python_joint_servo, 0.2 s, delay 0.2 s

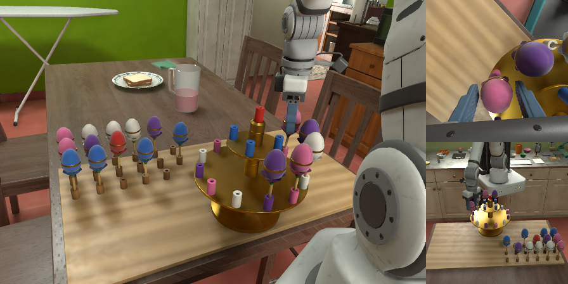R joints 46 25 116 -7 40 114, 366 -346 220, -7 -5 -100, -43 90 -1, 52. Torso joints 542. Base. Camera 77 297 535, 55 -68 -49, -75 -66 7
arm.servo_j([0.808, 0.439, 2.031, -0.129, 0.690, 1.993])
arm.gripper.move(0.052)
torso.move(0.542)
base.move(0.000, 0.000, 0.000)

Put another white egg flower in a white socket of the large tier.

arm.servo_j([0.792, 0.373, 1.997, -0.116, 0.789, 1.987])
